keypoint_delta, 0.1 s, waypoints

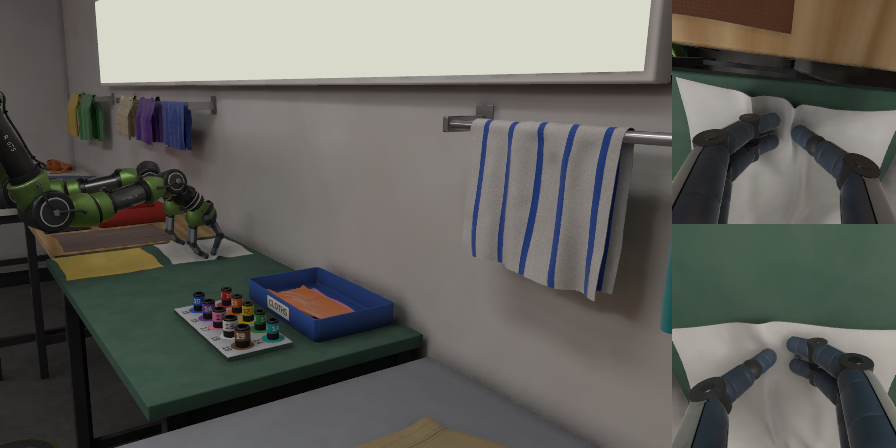R -373 469 1771, 12 99 8, -84 15 -52, 10, tips 0 -16 146, 12 11 145, -12 12 145. L -479 469 1928, 12 99 8, 82 -14 55, 10, tips 0 16 145, 12 -12 145, -12 -12 146. Base. Camera 487, 0 21 98, 100 0 0

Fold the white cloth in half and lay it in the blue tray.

R498503499500499500491500494i500506502m500505502 L496503498501499500494500495i500494502m500496501 B500501500
